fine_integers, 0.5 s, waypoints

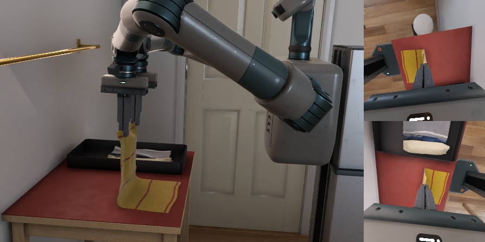R 559 -42 223, 2 0 -100, -100 0 -2, 2. L 560 112 225, 2 0 -100, 100 0 2, 2. Base. Camera 276 1257 539, 10 -97 -23, -99 -11 3
55872,-4161,22282,-22103,22101,-219,189,56005,11230,22534,22093,22119,261,190,0,0,0

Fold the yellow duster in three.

49648,-4189,22818,-22203,22212,-22,0,49734,11253,23184,22224,22222,22,49,-3,6,3
